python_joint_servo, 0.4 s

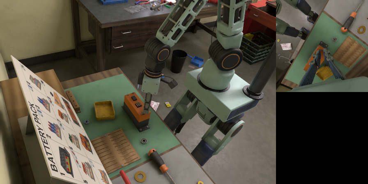R joints 23 12 18 133 -6 35 42, 362 -34 123, 0 0 -100, 66 75 0, 14. Torso joints 371. Base. Camera 790 469 795, -44 -60 -67, -85 51 11
arm.servo_j([0.394, 0.217, 0.314, 2.329, -0.113, 0.613, 0.731])
arm.gripper.move(0.014)
torso.move(0.371)
base.move(0.000, 0.000, 0.000)

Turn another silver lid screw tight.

arm.servo_j([0.527, 0.239, 0.466, 2.316, -0.189, 0.622, -0.140])
